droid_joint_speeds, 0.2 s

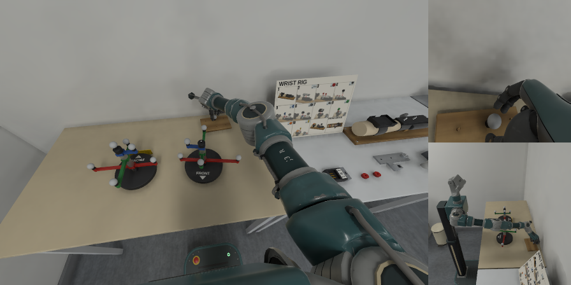R joints 79 4 -112 28 -114 53 -105, 779 -107 43, 1 0 -100, 85 -52 1, 40, tips 15 19 124, 23 74 125, 7 75 125, -10 40 66, -21 39 59. Torso joints 798. Base. Head -8 52. Camera 130 -13 632, 61 -8 -79, -14 -99 0

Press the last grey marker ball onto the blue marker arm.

[0.00, 0.00, 0.00, 0.00, 0.00, 0.00, 0.00, 0.64, 0.000, 0.020, 0.000, 0.000, -0.015, 0.000, 0.000, -0.018, 0.000, 0.000, 0.000, 0.000, 0.000, 0.000, 0.000, 0.000, 0.000, 0.000, 0.00, 0.00, 0.00]
